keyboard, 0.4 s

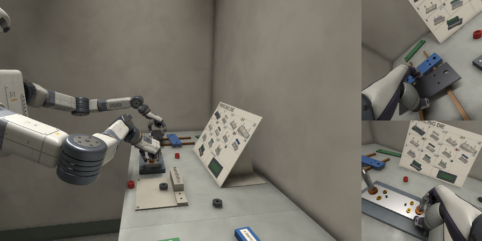R -126 377 922, -3 93 38, 99 -3 15, 21, tips 15 21 124, 15 72 126, 6 43 74, -10 40 66, -21 39 59. L -140 368 1291, 3 100 0, -99 3 -16, 50, tips 15 -15 124, 24 -80 126, 7 -80 125, -10 -42 56, -22 -42 51. Base. Camera 1209, 0 22 98, 100 0 0

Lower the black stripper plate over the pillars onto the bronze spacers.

R> x1 L> r1 w1 x15
